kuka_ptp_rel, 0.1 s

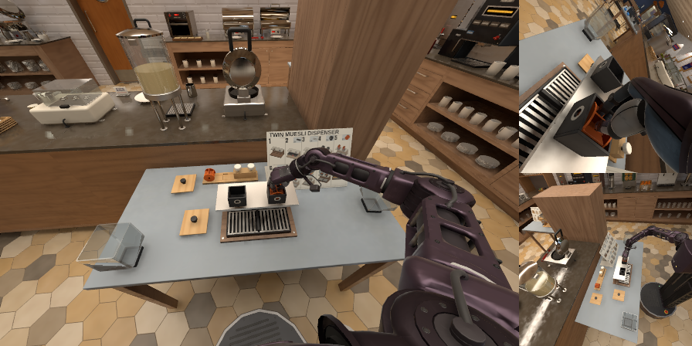R joints 62 59 -75 95 -79 46 123, 508 -184 209, 21 3 -98, 23 97 8, 1, tips 11 32 105, 19 45 106, 5 46 105, -9 36 47, -18 36 43. Torso joints 730. Base. Head -14 46. Camera 129 -23 713, 68 -17 -72, -25 -97 0

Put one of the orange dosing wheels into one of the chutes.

GRIP(11.5)
SET_thumb({thumb_x 0.9, thumb_y -2.8, thumb_z 0.2})
SET_index({index_x 0.2, index_y 4.5, index_z 0.3})
SET_middle({middle_x 0.0, middle_y 3.4, middle_z 0.1})
SET_ring({ring_x 0.1, ring_y -0.2, ring_z 1.0})
